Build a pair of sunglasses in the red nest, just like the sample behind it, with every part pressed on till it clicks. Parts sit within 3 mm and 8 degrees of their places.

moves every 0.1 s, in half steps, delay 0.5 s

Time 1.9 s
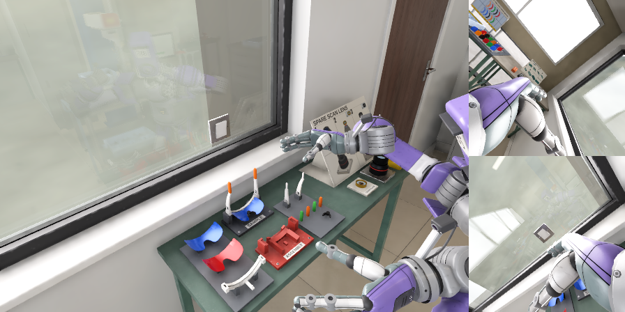C531 R539603422409521464464505593096t515488623i521606624m504606625r487607622e618623477 L527599319412507547547502588096t515512623i521394624m504394625r487393622e586648266

hold
B501501499
B502504496
B504507493
B507511489
B510515486
B511519482
B513522479
B515524476
B518527473
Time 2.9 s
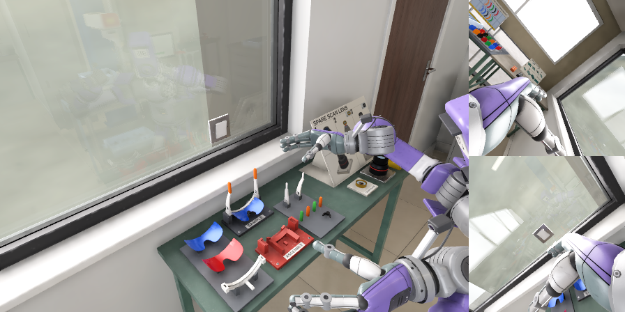C531 R539603422409521465465505594096t515488623i521606624m504606625r487607622e619623477 L525599319413507548548502587096t515512623i521394624m504394625r487393622e583648265

B519529471
B520532469
B521533467
B523535465
B524536464
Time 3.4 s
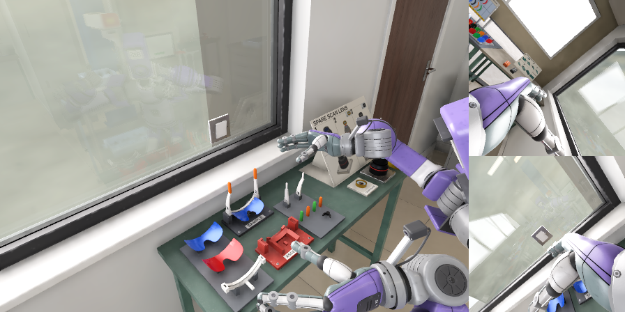C531 R535603422406521472473505596096t515488623i521606624m504606625r487607622e619623471 L514599320417507555555502583096t515512623i521394624m504394625r487393622e569648262

B524537463
B524538462
B524538462
B525538462
B525538463
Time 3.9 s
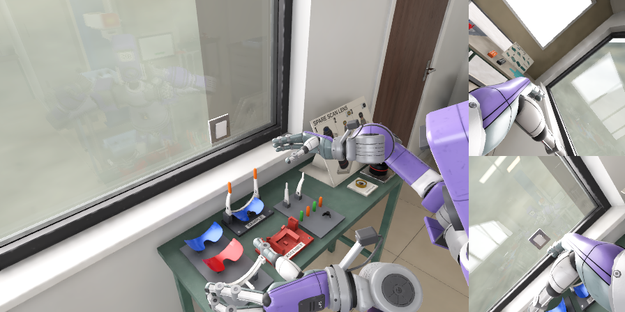C531 R530603423404521484485505599096t515488623i521606624m504606625r487607622e619623461 L496599324424507565565502576096t515512623i521394624m504394625r487393622e544648260

B524537464
B523535465
B521533467
B520531469
B518529471
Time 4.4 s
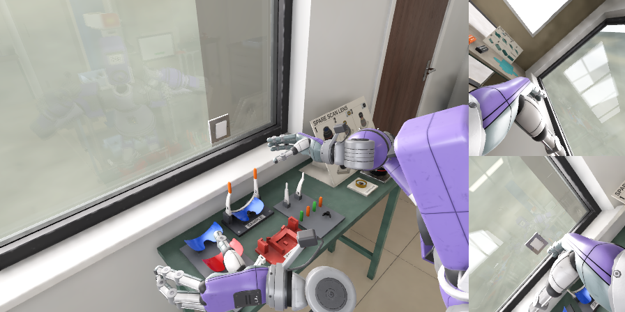C531 R524603424402521498499505600096t515488623i521606624m504606625r487607622e618623449 L476599331434507575575502566096t515512623i521394624m504394625r487393622e515648261

B517527474
B515524476
B513521479
B511518482
B509514486
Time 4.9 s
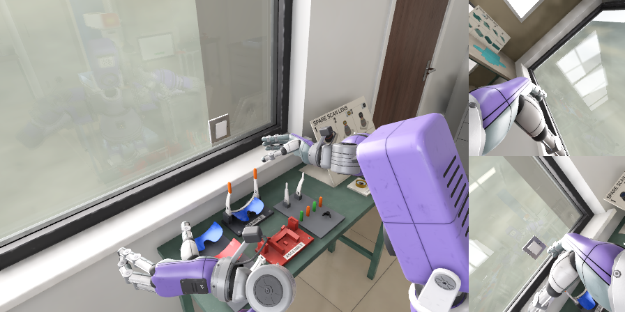C531 R518603426403521510512505599096t515488623i521606624m504606625r487607622e615623438 L460599340444507583583502556096t515512623i521394624m504394625r487393622e489648265

B507511489
B505507493
B502504497
hold
hold
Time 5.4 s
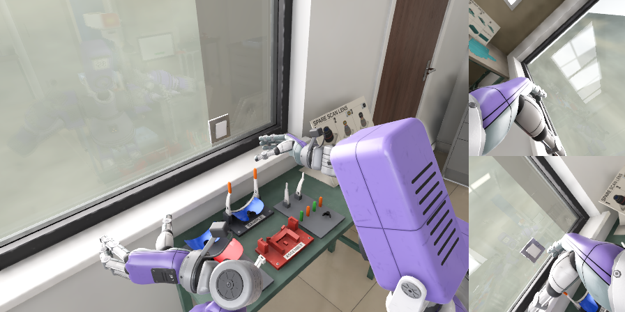C531 R515603427404521518520505598096t515488623i521606624m504606625r487607622e612623432 L450599347451507587587502549096t515512623i521394624m504394625r487393622e472648270

hold
hold
hold
hold
R500498500 L500498500
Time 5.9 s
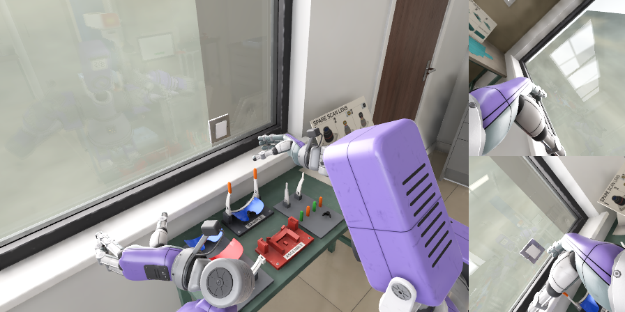C531 R515603428404521520521505598096t515488623i521606624m504606625r487607622e611623430 L448599348452507588588502548096t515512623i521394624m504394625r487393622e467648271

R500492500e496500501 L500492500e502508516
R502480498e492498501 L502480498e503512533
R502470498e492488501 L502470500e506506537
R500460500e492478499 L500460500e510494538
R500452500e492468497 L500452498e511484536
R500446500e490464496 L500446498e510478540
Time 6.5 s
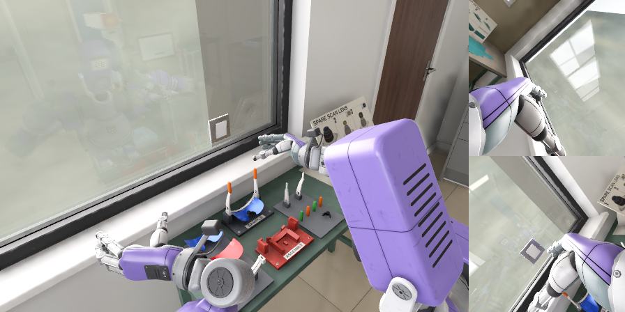C531 R515603428404521520521505598096t515488623i521606624m504606625r487607622e611623430 L448598348452507588588502548096t515512623i521394624m504394625r487393622e467648271

R500444500502500502500e492464497 L502444500502500502500e510472538
R500450498e496464497 L502450502e510472530
R500460498e496466497 L500460500e511474522
R500462500e499468496 L500462498e512474516
R502460500e501464496 L500460500e512470516
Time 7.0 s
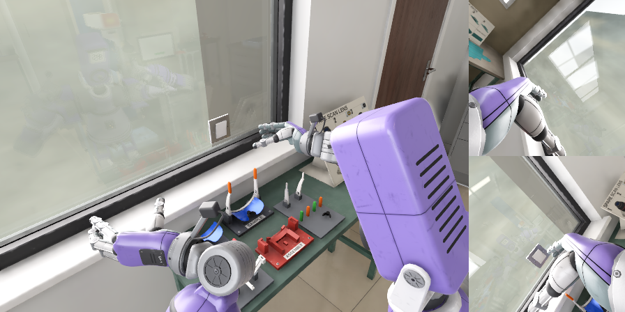C531 R515592427404521520521505598096t515488623i521606624m504606625r487607622e609618430 L448587348453507588588502547096t515512623i521394624m504394625r487393622e469647281

R502454500e501460496 L500454500e511466520
R502462500e501464496 L502462500e512472514
R500460498e501464494 L502460498e514470514
R500456498e501460494 L500456498e516468517
R500456498e503458494 L500456500e516468515
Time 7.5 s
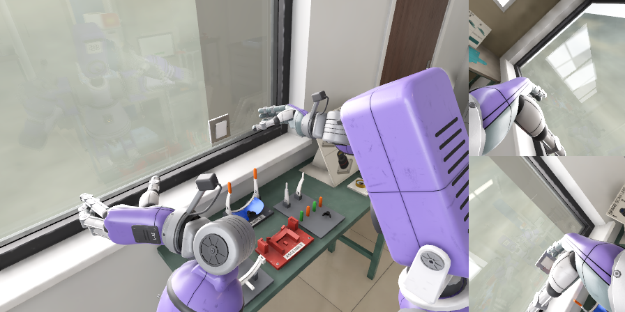C531 R515580427404520520521505598096t515488623i521606624m504606625r487607622e608609429 L449575348453506588588503547096t515512623i521394624m504394625r487393622e472640288

R500458500e505458493 L502456500e518468513
R502458500e505458493 L502458500e522468514
R502456500e507458491 L500458500e524468514
R500458500e508458489 L500458500e526470514
R498462500e508460489 L500462500e530472515
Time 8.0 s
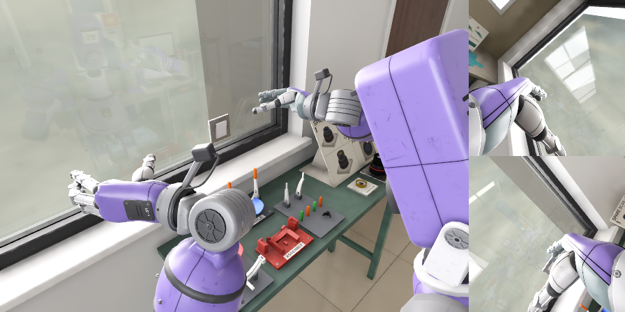C531 R516568427404520520521505598096t515488623i521606624m504606625r487607622e608599428 L449563347453506588588503547096t515512623i521394624m504394625r487393622e476631293

R498464500e510462487 L500464502e536474516
R498474502e514466486 L498474502e543480513
R497490504e512478488 L495488503e542492515
R495504505498500498500e503494494 L493502505498498498500e531504521
Re496504499 L495508505e515506519
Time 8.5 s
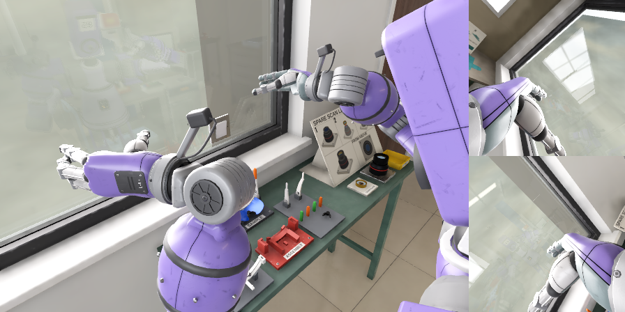C531 R516556427404520520521505598096t515488623i521606624m504606625r487607622e610587425 L449551347453506588588503547096t515512623i521394624m504394625r487393622e482622297

R498500502 Le502502510
hold
hold
hold
hold
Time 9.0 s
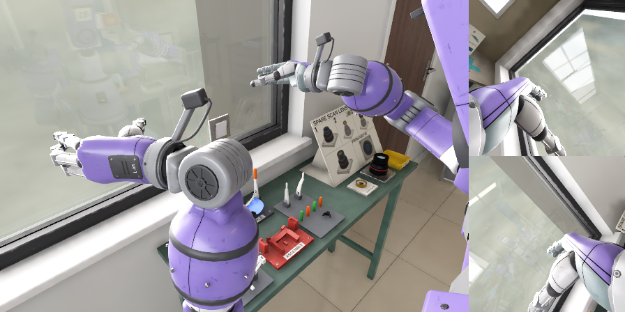C531 R515553428404522519521505598096t515488623i521606624m504606625r487607622e612580422 L448548348452508588588502548096t515512623i521394624m504394625r487393622e492619301

Li501500500r500513502
Li502500500m501500500r501546492
Lm502500500r502561468
Li502500500r502550450
Lr502522457
Lr501505478
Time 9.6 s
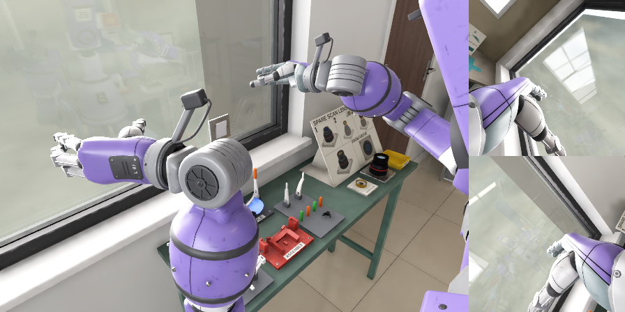C531 R515553428404521520521505598096t515488623i521606624m504606625r487607622e612581422 L448548348452508587588502548096t515512623i521394624m504394625r487393622e492619302

Lr501502492
Lr500500495
Lr500499496
Ri501500500r500487501
Ri502500500m501500500r500460494
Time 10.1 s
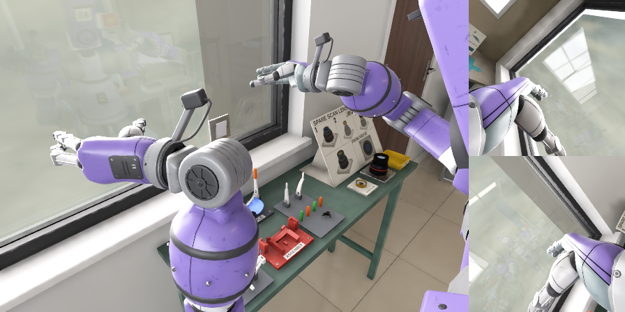C531 R515553428404521520521505598096t515488623i521606624m504606625r487607622e612581422 L448548348452507587588502548096t515512623i524395624m506394625r490460577e492619302

Rm502500500r502439468
Ri502500500m502500500r503449451
Rr503475453
hold
Rr500500491
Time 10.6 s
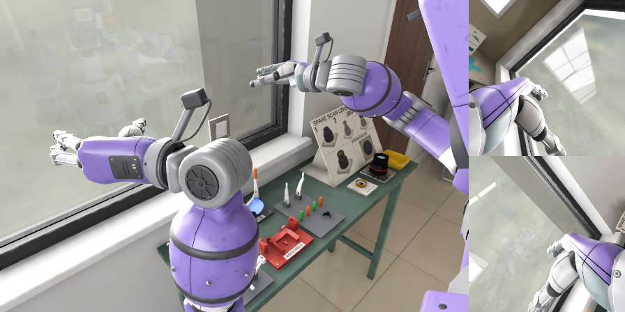C531 R515552428404521520521505598096t515488623i521606624m504606625r488604622e612581422 L448548348452507587588502548096t515512623i524395624m506394625r490460566e492619302

Rt500501500i500497501m500499500r500500497 Lt500499500i500503501m500501500
R505512507479488503500t500506501i500490501m500493500 L504512503496504501500t500494501i500510501m500507500
R512532516450472506500t500511501i500486501m500488500 L511530508489508504500t500489501i500514501m500512500
R519546521429464513500t500515501i500488500m500488500 L522556514481514507500t500486501i500512500m500512500
R521552519420462520500t500513500i500490500m500488500 L531576521472520512500t500487500i500510500m500512500
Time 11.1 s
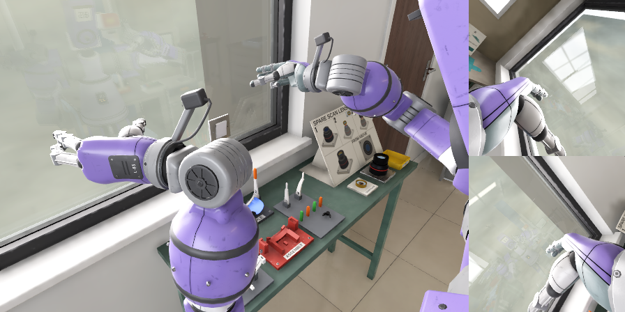C531 R515552428404521520521505598096t515488623i524605624m506606625r490540569e612581422 L448548348452507587588502548096t515512623i524395624m506394625r490460566e492619302

R524554514415466525500t500512500i500489500m500488500 L531588521468524513500t500488500i500511500m500512500e517556440
R528552513409472528500t500513500i500489500m500488500 L531592521466524513500t500487500i500511500m500512500e518550436
R530550513404480532500t500513500i500489500m500488500 L533592523466524511500t500487500i500511500m500512500e520544438
R532554515399486535500t500511500i500488500m500488500 L536594526466524511500t500489500i500512500m500512500e519538440
R534554515395494534500t500510500i500487500m500488500 L534592526466524513500t500490500i500507500m500512500
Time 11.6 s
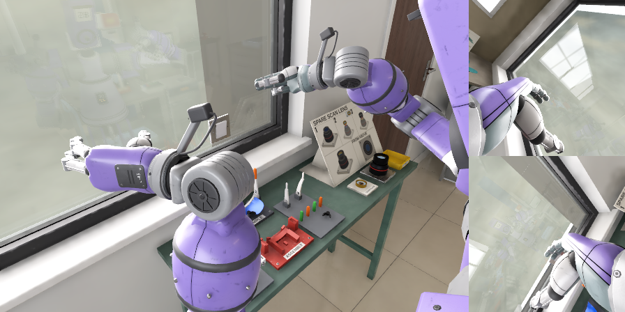C531 R516558430402518497504536593080t515499624i524592626m506595625r490540566e620585422 L451555350457513589590509542080t515502624i524408626m506405625r490460566e494624299

R534554515394502532500t500509500i500488500m500488500 L534594526466526513500t500492500i500506500m500505500
R532552515397512526500t500509500i500494500m500489500 L535592524468526513500t500498500i500503500m500505500
R532554517393518524500t500508500i500496500m500495500 L534596526466524511500t500500499i500502500m500501500
R530552515396524520500t500504500m500497500 L534592528466524511500t501490497i499507498m500507498r500500498
R528552516396528516500t500500499i500498500 L534592528466524513500t500498500i500501500m501501500r500500499e502502464
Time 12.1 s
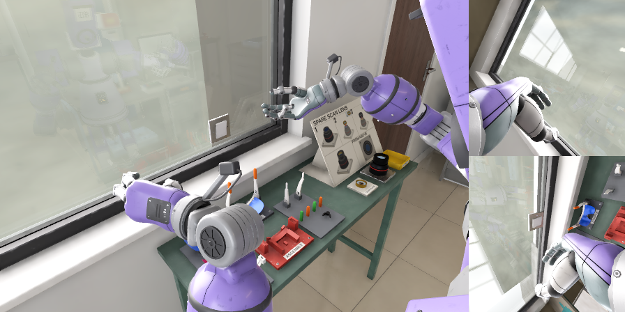C531 R524571432406474476467589532043t515518624i524575626m506577625r490540566e641596418 L460580356474537589594529516043t515483624i524425626m506423625r490460566e499638282

R528552516396534516500t501508497i499495498m500494498r500501498 L536596528466524513500t500492499i499505499m500504499r500500499e501498468
R530552517398538517500t500499500i500499500m500499500r500501500 L534592526466524513500t499504502i500497501m500497501e501498480
R536554518398540517500t500507499i499497499m500497499r500500499 L536594528466526513500m500498500r500500501e502500490
R542554517400544517500t501512497i499494498m500495498r500500497e519508485 L538596528466524511500m500498501e500502498
R548554514402546517500t500499501i500502500m500502500r500500501e519514485 L538594528466524511500
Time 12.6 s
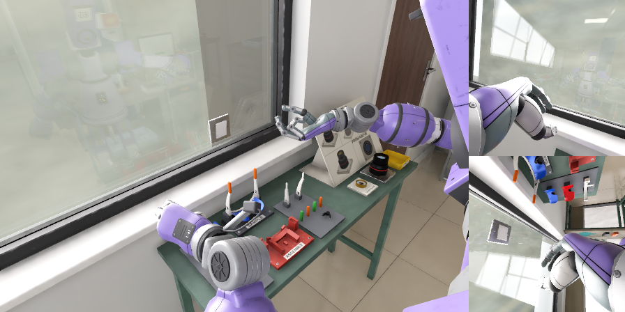C531 R533584438418450530442568455019t515530625i524563626m506564626r490540566e656598411 L470607363487562578590541483028t515475623i524432625m506432625r490460566e503643270

R555556513406546516500e519518483 L536594528466524513500
R561558511411546513500e517526480 L536596528468524513500
R565560510411546511500 L538596530468524511500
R568560508415540511500 L538592528470522510500
R570562505415538513500 L536592528472518510500
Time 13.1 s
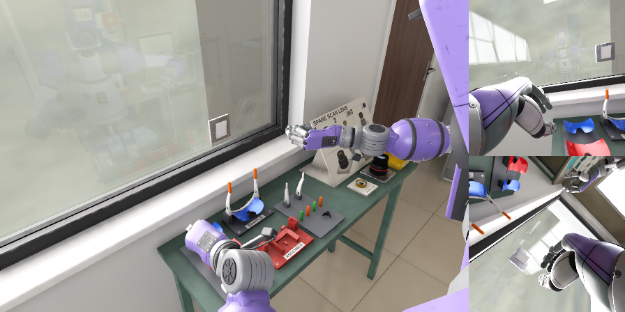C531 R543599445446497584416502446007t516537623i523558624m506559624r490540564e663597407 L481634369493582556577540450027t515474625i523432626m506432625r490460566e504643265

R570568503415536515500 L533582523476516508500
R569570501416532519500 L526560518483512505500
R569576497415532527500 L515538510489508504500
R568576494418532534500
R566578494421532540500
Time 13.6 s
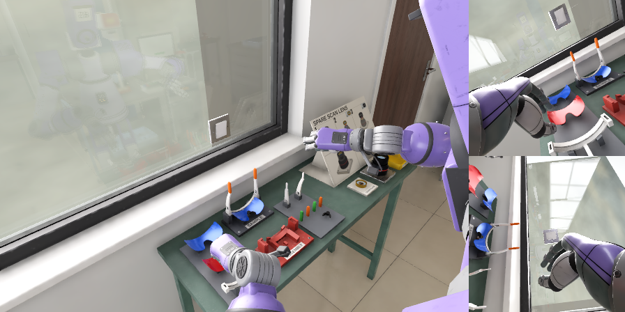C531 R561618447477563574407464502016t515532624i523562625m506563625r490541566e668605401 L491660376492595530559529424028t515475625i523432626m506432626r490460566e505645271

R564580492424534545500 L500498500
R564580490430538550500
R562578489435540553500
R561580485441542556500
R551574484449540555500
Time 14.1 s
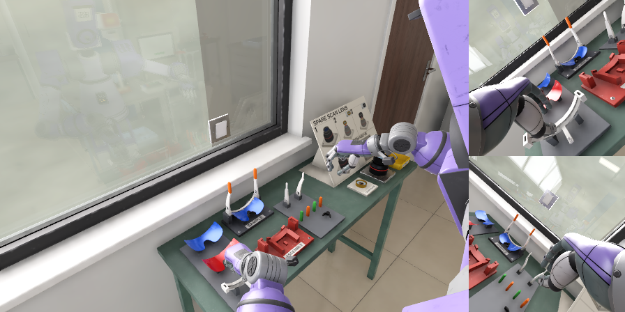C531 R580639444471595514425469558016t515531624i523562625m506563625r490541566e674620386 L496675379489598518550521416028t515475625i523432626m506432626r490460566e507647276

R534554487464528539500
R513522494485512516500
hold
hold
L499522496500498500500
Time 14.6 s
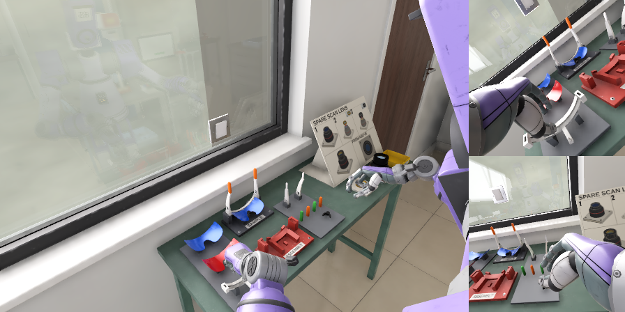C531 R596659440427565478463490592016t515531624i523562625m506563625r490541566e673638362 L496674380489598518550521416028t515475625i523432626m506432626r490460566e507647276

L495540491500496498500
L497546493
R500500500 L498538498
L500524500e503502496
Le498498498
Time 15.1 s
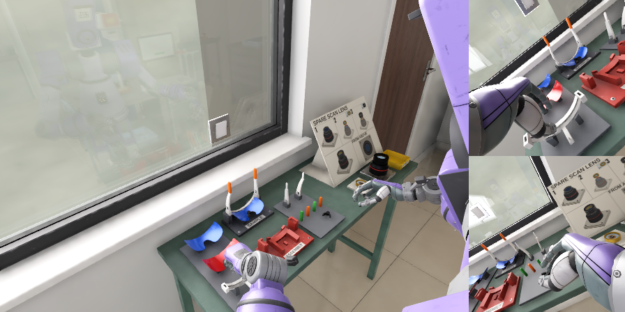C531 R600665438414547479476500597016t515531624i523562625m506563625r490541566e669644354 L496674380489598518550521416028t515475625i523432626m506432626r490460566e507647276

hold
hold
Lt500495500i500503500m500503500
Lt500493500i500506500m500506500
Lt500493500
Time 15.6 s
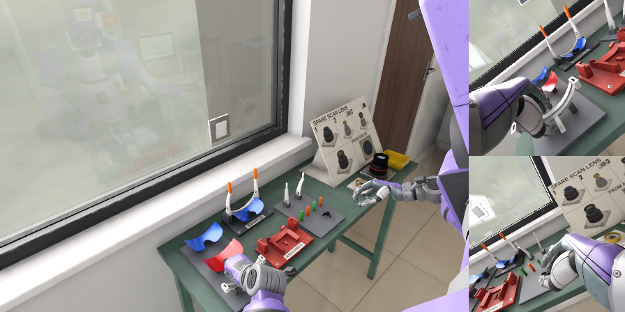C531 R600666438414547479476500597016t515531624i523562625m506563625r490541566e669644354 L496684378490598518551520417028t515475625i523432626m506432626r490460566e510649274

Lt500494500i500506500m500506500
Lt500499500i500506500m500506500
L500500500i500504500m500506500
Lt500500499i500501499m500506499
Lt501493498i500504499m500502499
Lt501486496i499506498m500502498r500500498
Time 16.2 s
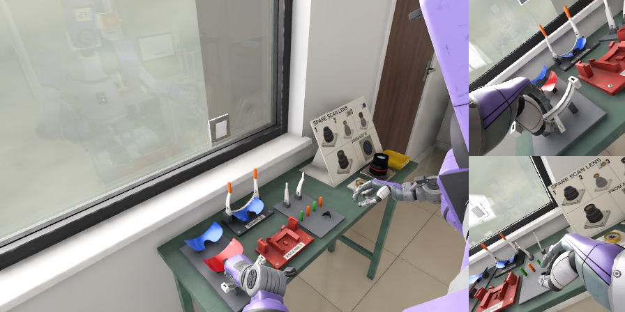C531 R600666438414547479476500597016t515531624i523562625m506563625r490541566e669644354 L496684378490598518551521417018t515469625i523437626m506437626r490460566e510648274

Lt501482495i499509498m500505497r500500497
L500496500t501482495i498509497m500507497
L500474500r500500497
L502452502t501484495r500500497
L506442511
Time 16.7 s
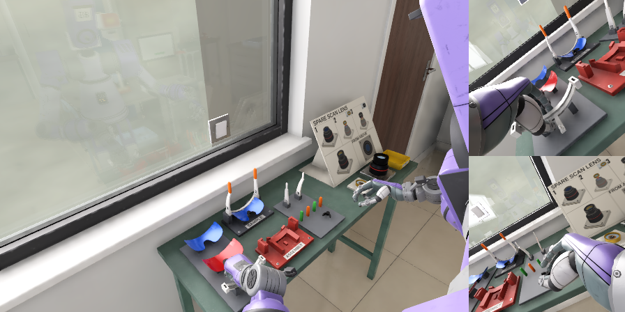C531 R600666438414547479476500597016t515531624i523562625m506563625r490541566e669644354 L496684378490598518551521417014t515470625i524440626m506443626r490460566e510648274

L516446525t502484495m499508496r500500497
L533466548498498500500
L548484570496498497500e520498582
L558496584496498497500r500499498e528496591
L561498588498498498500e536492595
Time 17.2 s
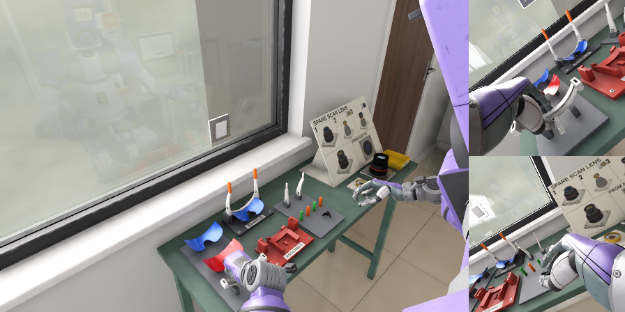C531 R600666438414547479476500597016t515531624i523562625m506563625r490541566e669644354 L496679378490598518551521417011t514467625i523441626m507442626r490460562e509648275

L563500587496498497500
L561498586r500499499
L562500584498498498500e527464587
L557502578498498498500e508446580
L539516559t503484495r500499499e505454559
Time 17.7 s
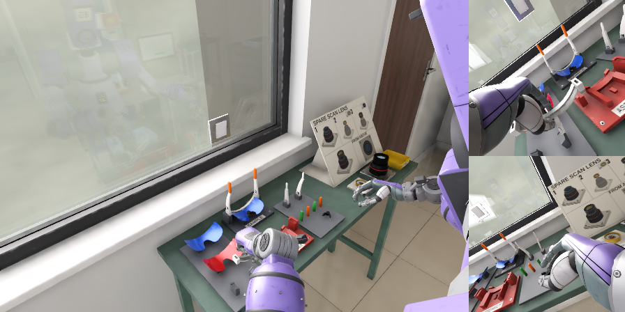C531 R600666438414547479476500597016t515531624i523562625m506563625r490541566e669643354 L506671393491598516553518417011t514467625i523441626m506442625r490459558e512646292

L523532536e507474533
L512546516500500498500e502486516
L503544505e495492505
L500528500e496498499
Le498500500
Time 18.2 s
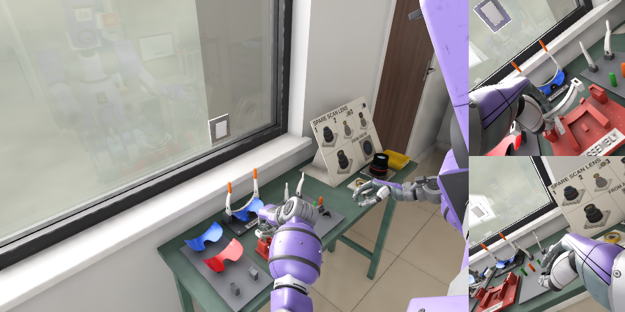C531 R600666438414547479476500597016t515531624i523562625m506563625r490541566e669644354 L523671415493599513555515418011t514467625i523441626m506442625r490458557e521638316

R500500500
hold
L500502498
L499506496495498503500
L499508494491498505500e498488512
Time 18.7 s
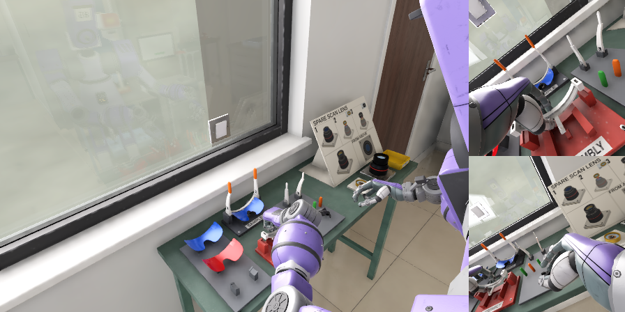C531 R600666438414547479476500597016t515531624i523562625m506563625r490541566e669644354 L526681420493599512555514418011t515468625i523441626m506442625r490457556e521634321

L500508498e494486511
L500510500e495490505
L502508500e495492503
L504506503503500496500e494494501
L502506502505500493500e490498496
L498508502507500491500
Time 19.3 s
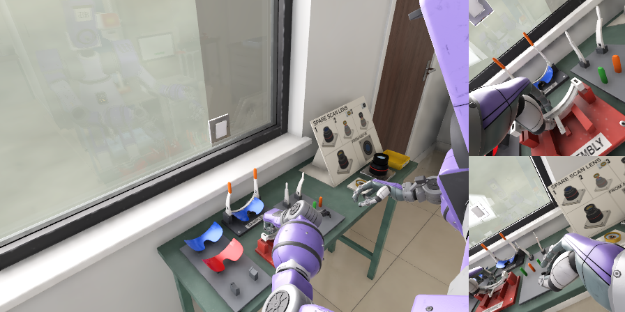C531 R600666438414547479476500597016t515531624i523562625m506563625r490541566e669644354 L526682419491599510555513418011t515468625i523441626m506442625r490457556e521633322

L496506501507500493500e489496494
L495504503
L496506501e493488505
L500508500e493490505
hold
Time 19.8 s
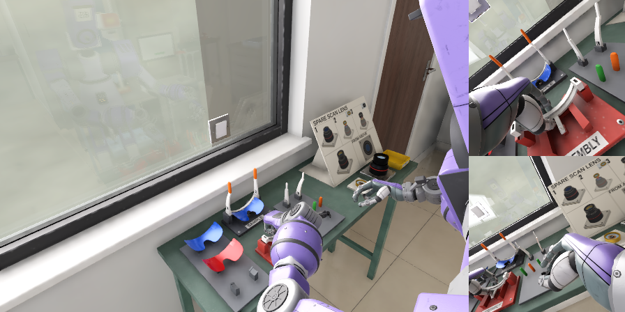C531 R600666438414547479476500597016t515531624i523562625m506563625r490541566e669644354 L526684420493599510556512418011t515468625i523441626m506442625r490457556e519631322

hold
hold
Lt500491498i500504499m500503499
Lt500499500i500500501m500501500
Lt500501500i500499500m500499500
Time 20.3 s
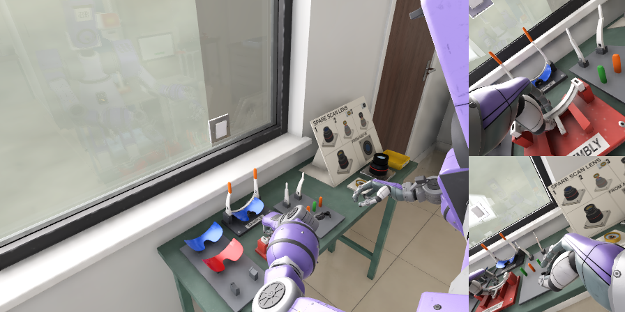C531 R600666438414547479476500597016t515531624i523562625m506563625r490541566e669644354 L526685420496599514556513418011t515468625i523441626m506442625r490457556e517629322

Lt500501500i499498500m500498500
Lt500502499i500498499m500497499
Lt500502500i500497500m500497500
Lt500505499i500494499m500493500r500501504
Li500495500r500502506
